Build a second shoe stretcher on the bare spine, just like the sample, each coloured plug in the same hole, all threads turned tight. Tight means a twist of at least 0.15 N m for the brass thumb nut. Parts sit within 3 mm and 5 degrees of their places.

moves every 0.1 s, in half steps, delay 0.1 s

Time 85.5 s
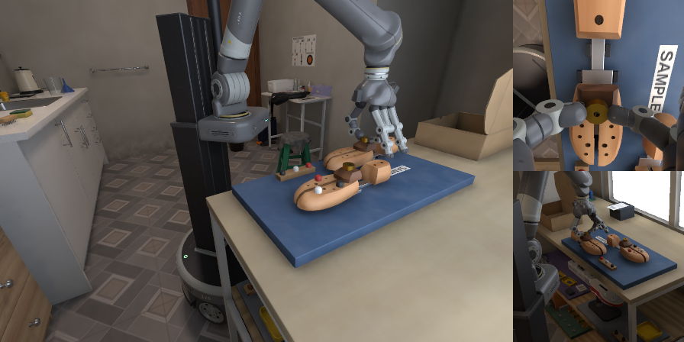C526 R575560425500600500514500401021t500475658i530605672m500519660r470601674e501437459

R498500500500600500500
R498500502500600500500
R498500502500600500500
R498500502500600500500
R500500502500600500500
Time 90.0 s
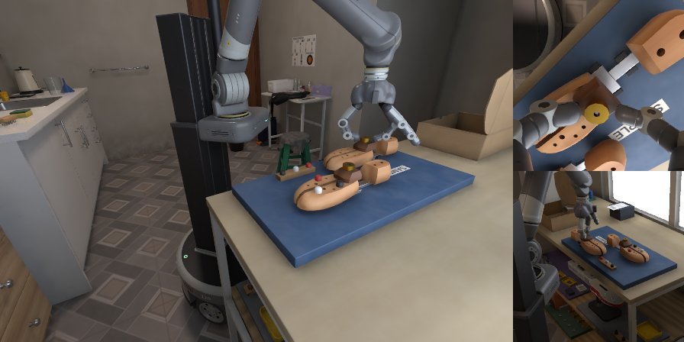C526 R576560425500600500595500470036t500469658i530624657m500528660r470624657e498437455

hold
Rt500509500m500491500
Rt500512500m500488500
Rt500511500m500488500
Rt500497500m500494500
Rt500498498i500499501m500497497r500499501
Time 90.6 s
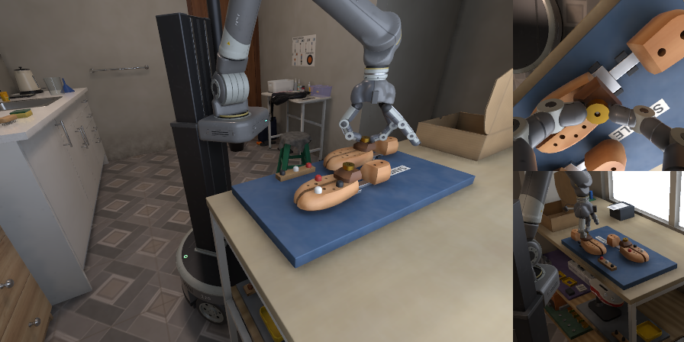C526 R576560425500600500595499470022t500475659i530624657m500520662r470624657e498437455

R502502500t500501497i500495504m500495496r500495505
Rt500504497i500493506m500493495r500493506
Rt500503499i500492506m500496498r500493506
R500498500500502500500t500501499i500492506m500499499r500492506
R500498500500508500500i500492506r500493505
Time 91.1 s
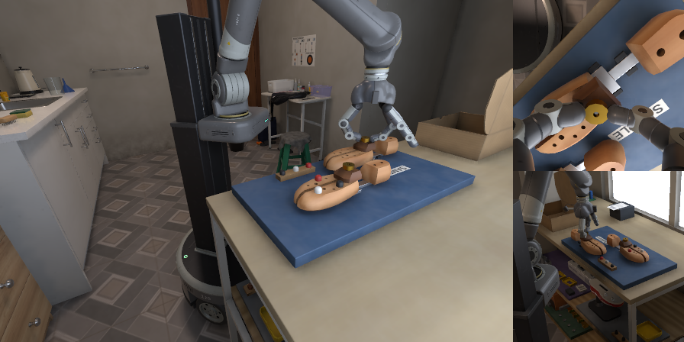C526 R576561425500600500595500469022t500474657i530616664m500519660r470616664e498438455

R500500500500512500500i500494504m500498499
R500500500500514500500t500503500i500494504m500496499r500495503
R500498500500514500500
R500498500500514500500i500497502r500496502
R500500500500528500500
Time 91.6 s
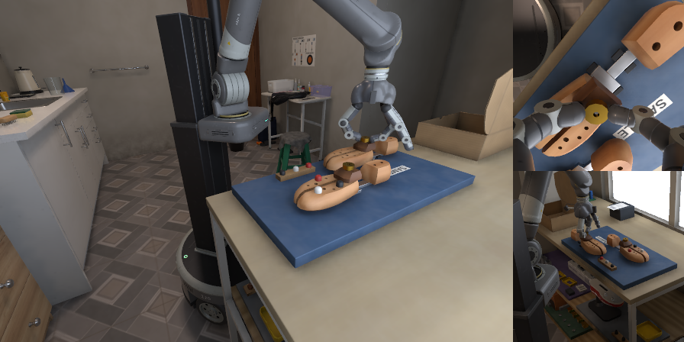C526 R576560425500600500590500457022t500474658i530608669m500520660r470609669e499437456

R500500498500554500500
R500500498500576500500m500496498e504498506
R498500500500590500500t500503499i500498501m500495498r500498502
R498500500500596500500t500504498i500495503m500494497r500495503
R500500500500598500500i500493504m500493497r500492504
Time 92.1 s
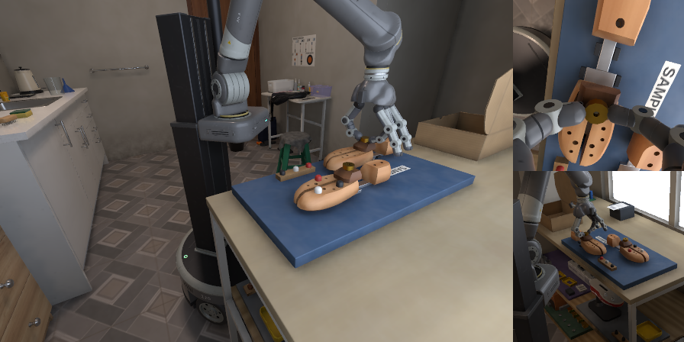C526 R576560425500600500538500407022t500474658i530606671m500519660r470606671e500437459

R498500500500598500500t500504498i500492504
R498500500500598500500t500505498i500493504m500492496r500494503
R498500500500598500500i500495503r500495503
R498500500500598500500i500496502m500491496
R500500502500598500500
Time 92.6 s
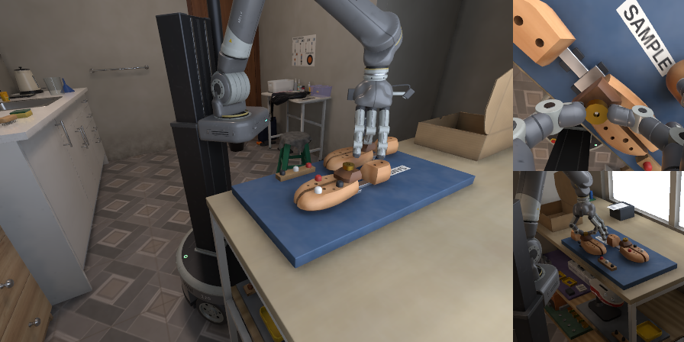C526 R575561425500600500446500416021t500474658i530596676m500519660r470596676e503436463

R500500502500596500500e504500510
R500500502500596500500
R500498502500598500500
R500500502500598500500
R500500502500598500500
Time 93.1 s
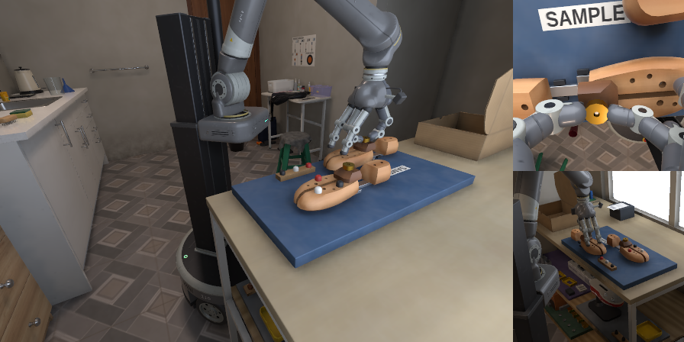C526 R575561425500600501400500495021t500475658i530595676m500519660r470595676e504436467

R500500502500592502500
R502500502500580502500
R502500500498564500500
R500500500498548500500e500498502
R500500500500530500500
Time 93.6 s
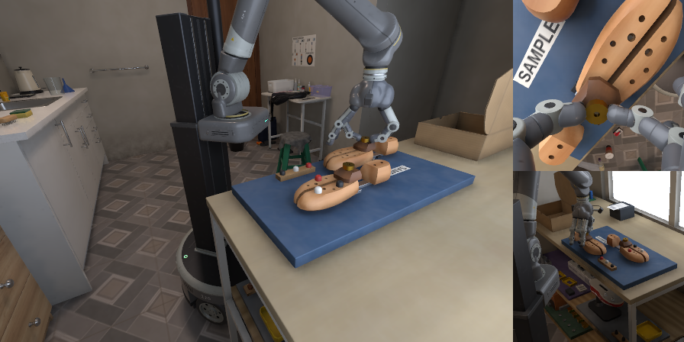C526 R575561425500600500421500562021t500475658i530595676m500519660r470595676e506436469

hold
hold
R500498500500496500500t500504498m500494497r500499500
R500500500500492500500t500501499m500498499r500499500
R500500500500484500500t500499500m500501500r500501500
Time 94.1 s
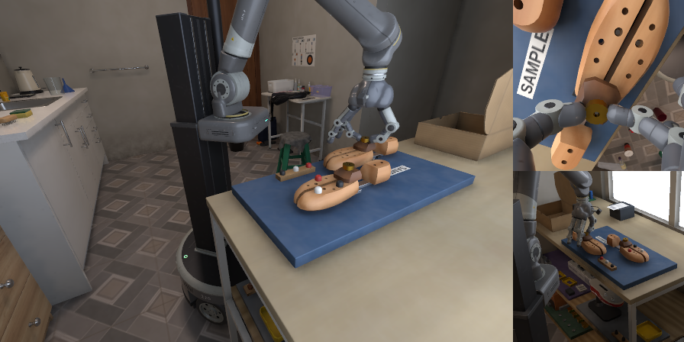C526 R575561425500600500423500563021t500475658i530595676m500519660r470594676e506436469

R500500500500470500500t500498500m500502500r500501500
R500500500500450500500t500496500m500503500
R500500498500430500500t500495501m500504500
R500500498500416500500t500495500i500515492m500508500r500514492
R500500498500406500500t500498500i500517491m500506500r500520488
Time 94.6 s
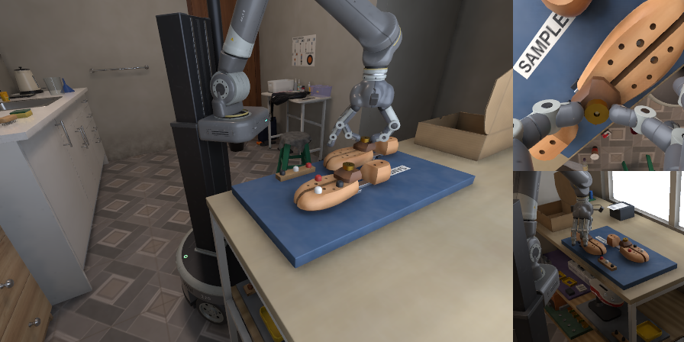C526 R575561425500600500401500514031t500470658i530597675m500524660r470598675e505436467

R500500498500402500500i500517490r500520487
R500500498500402500500i500516489r500515489
R500500500500402500500i500513490r500511492
R500498500500402500500i500509492r500507494
R500500500500402500500i500504496r500504497e488502480
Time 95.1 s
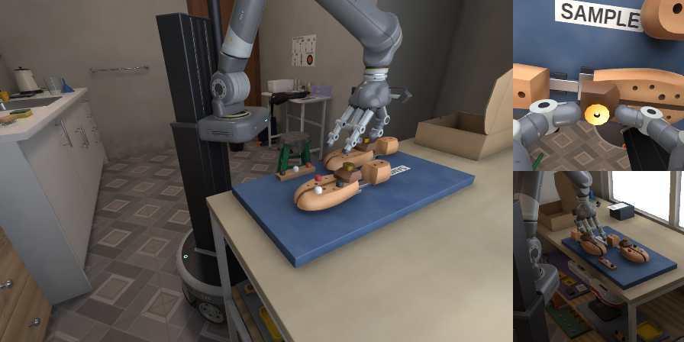C526 R575561425500600499432499426036t500469658i530621661m500528660r470623659e503436464

R502500498502404500500i500505496
R502500498502404500500i500505496
R502500500500402500500i500505496
R500500502500402500500i500501499
R500500500500402500500
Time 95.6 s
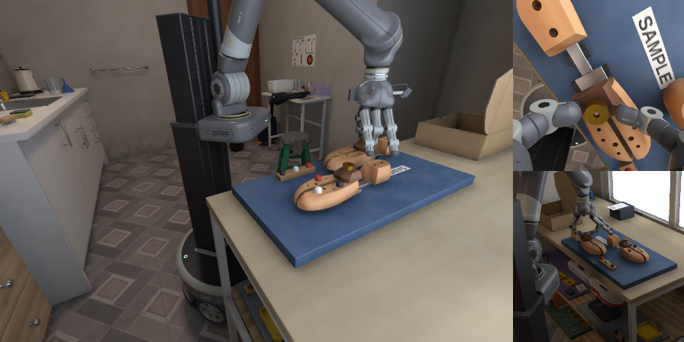C526 R576561425500600500512500401036t500469658i530624657m500528660r470625657e501437459

R502500500500402500500
R502500502500404500500
R500500502500414500500
R500500500500428500500e490504482
R500500500500446500500
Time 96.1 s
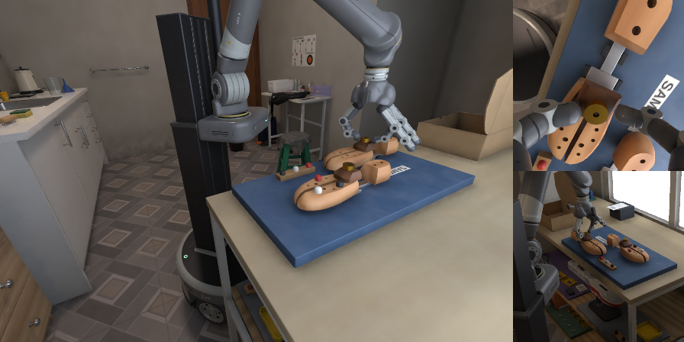C526 R576561425500600499588499453036t500469658i530624657m500528660r470625657e499437455

R500500500500462500500
R500500502500480500500
R500500500
hold
R500498500500500502500
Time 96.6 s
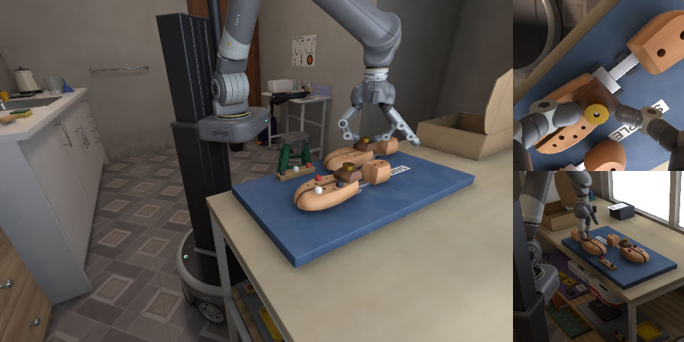C526 R576561425500600500595499469036t500469658i530624657m500528660r470625657e498438454

hold
hold
Rt500504500m500495500
Rt500512500m500488500
Rt500512500m500488500
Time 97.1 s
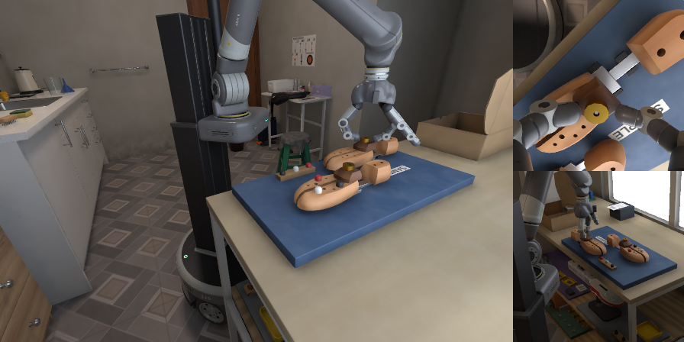C526 R576560425500600500595500470028t500473658i530624657m500524661r470625657e498438454

Rt500510500m500494500
Rt500497499m500498498
Rt500498498i500498502m500494496r500499501
Rt500500497i500494505m500491495r500495505
Rt500503497i500493506r500491508
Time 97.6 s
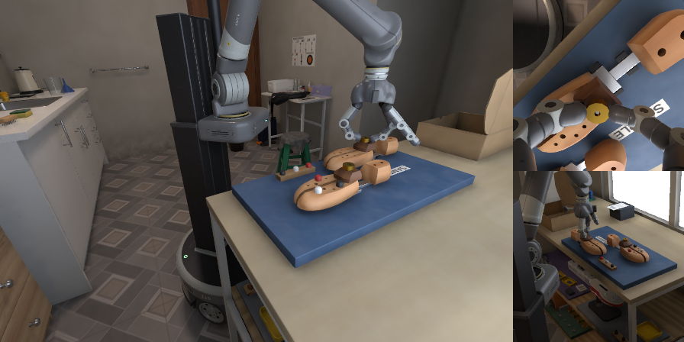C526 R576561425500600500595500470022t500474658i530624658m500520660r470624658e498438454

R500500500500502498500t500505498i500492506m500492497
R500500500500518498500i500492506m500492497r500492506
R500500500500536500500i500492506r500492506
R500500500500554500500i500492505r500492506
R500500500500570500500i500492505r500493505
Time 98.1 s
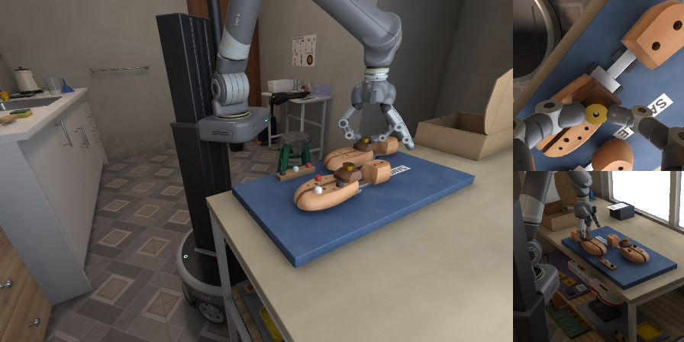C526 R576561425500600500584500446020t500474657i530610668m500518660r470611668e499437456

R498500500500584500500i500492505r500497502
R498500498500594500500i500492505
R498500500500598500500
R498500500500598500500
R498500500500598500500
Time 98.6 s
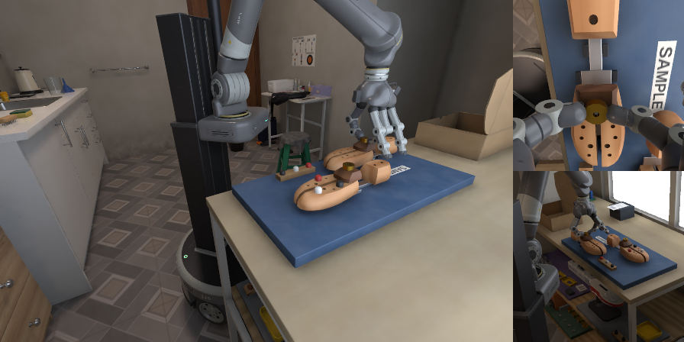C526 R575561424500600500510500400020t500475657i530600675m500518660r470606672e501437460

R498500502500598500500e504498510
R498500502500596500500
R498500502500598500500
R500500502500598500500
R500500502500598500500
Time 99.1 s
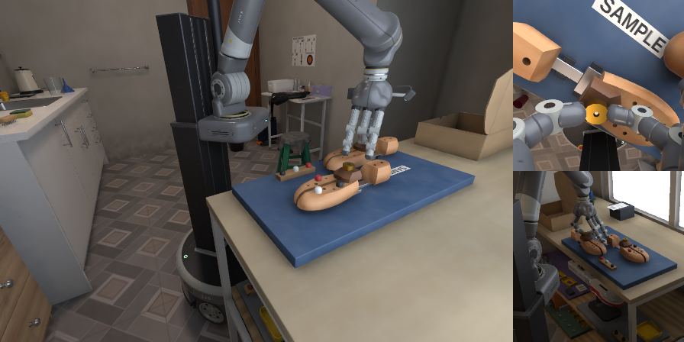C526 R575561425500600501424500435020t500475657i530600675m500519660r470606672e503436464

R500500502498598500500
R500500502498598500500
R502500502500596500500
R502500502500594500500e506500508
R502500502500586500500
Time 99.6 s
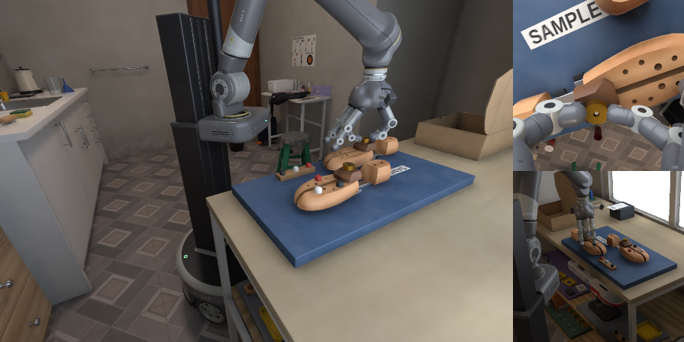C526 R575561425500600500401500514020t500475657i530600675m500519660r470606672e505436468

R502500502500574500500
R502500500500556500500
R502500500500538500500
R502500500500520500500
hold
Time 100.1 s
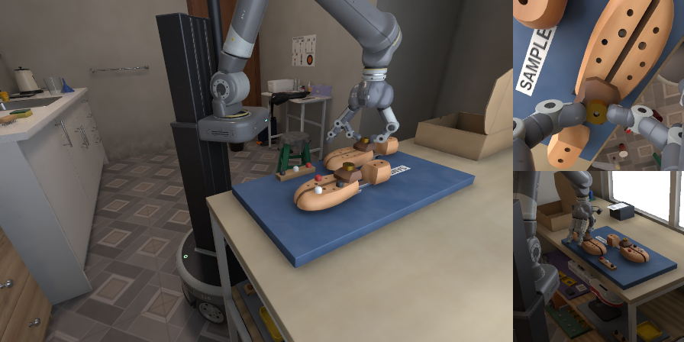C526 R575561425500600501425500566020t500475657i530600675m500519660r470606672e506436470

hold
R502500500500496502500t500503499m500494497r500502499
R502500500500492502500t500501500m500498499r500501500
R502500500500482500500t500499500m500501500
R500500500500468500500t500498500m500502500
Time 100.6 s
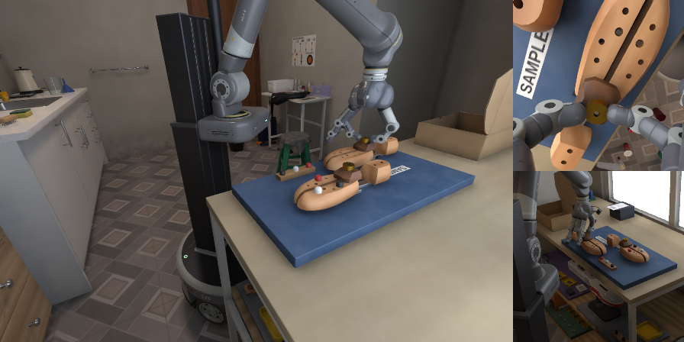C526 R575561425500600501421500561022t500474657i530600675m500520661r470606672e506436469

R500500500500448500500t500496500m500503500
R500500498500430500500t500495501m500504500
R498500498500418500500t500493500i500512493m500508499r500508494
R500500498500410500500t500497500i500514491r500514489
R500500498500410500500t500499500i500513491m500504500r500512492
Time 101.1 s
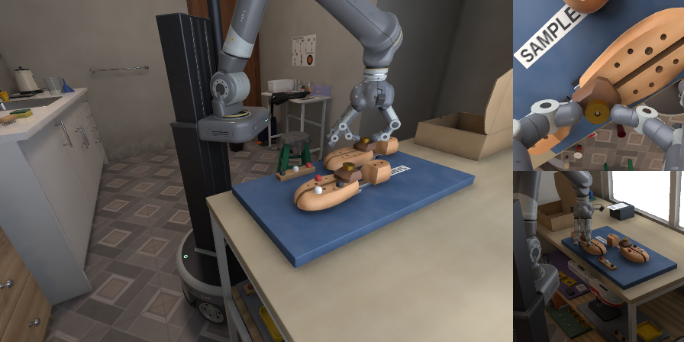C526 R575561425500600500400500506034t500469658i530606672m500526660r470607671e505436467

R500500498500410500500t500501500i500510493m500501500r500510492e488500482
R500500498500410498500i500512490r500505496
R500500498500410500500r500509492
R500500500500408500500i500506494
R502500500502410500500i500503497
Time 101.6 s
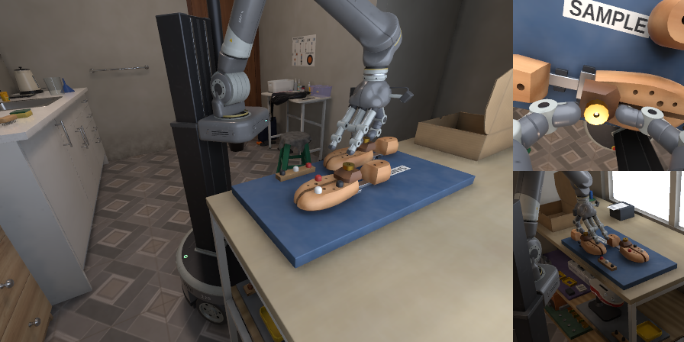C526 R575561425500600500440500420036t500469657i530623658m500529660r470622659e503436463

R500500498502410500500
R502500500500410500500
R502500500500410500500i500501500
R500500500500410500500
R500500500500410500500e488502482
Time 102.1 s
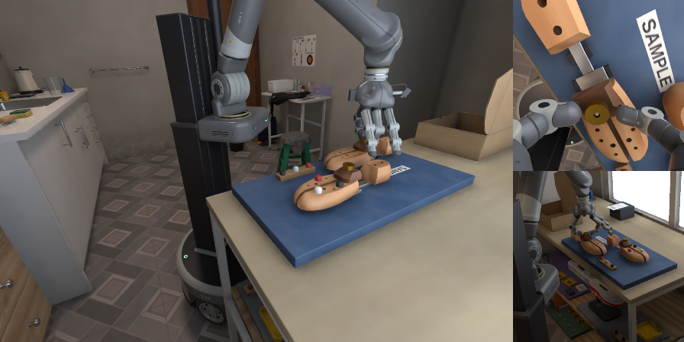C526 R576561425500600500524500403036t500469657i530626656m500529660r470624657e501437460

R500500500500410500500
R502500500500418500500
R502500502500430500500
R500500502500444500500
R500500500500460500500
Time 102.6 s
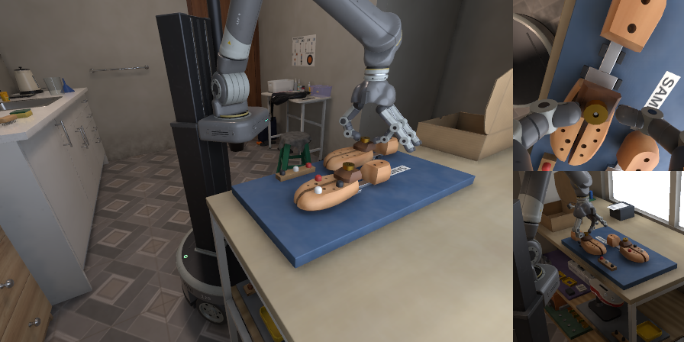C526 R576561425500600499583499444036t500469657i530625657m500529660r470624657e499437456

R500500500500480500500
hold
hold
hold
Rt500508500m500492500
Rt500512500m500488500
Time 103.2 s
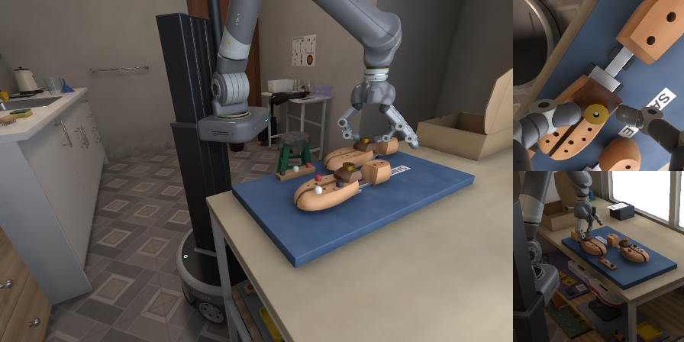C526 R576561425500600499588499452036t500469657i530625657m500529660r470624657e499437455

Rm500488500
Rt500498500m500500499
Rt500500497i500497502m500494495r500496504
Rt500505495i500494505m500487491r500493506
Rt500510494i500493506m500485491r500493506
